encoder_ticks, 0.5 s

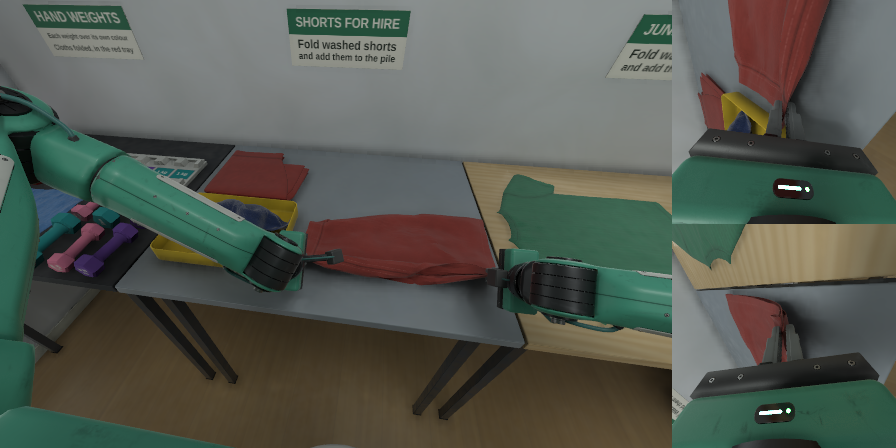R joints 97 63 -117 133 -145 64 -4, 540 -271 851, 65 1 -76, -76 -1 -65, 8. L joints 106 36 -127 133 -142 72 24, 526 151 850, 66 1 -76, -76 -2 -66, 7. Torso joints 547. Base. Head 9 43. Camera 137 12 1343, 72 11 -69, 15 -99 0
3151,2766,721,3560,396,2781,2008,8,3256,2458,605,3558,429,2872,2319,7,547,0,0,2048,2145,2539

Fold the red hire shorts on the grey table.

3135,2778,697,3589,342,2788,2042,8,3230,2450,593,3588,387,2908,2358,8,546,0,0,2048,2145,2539
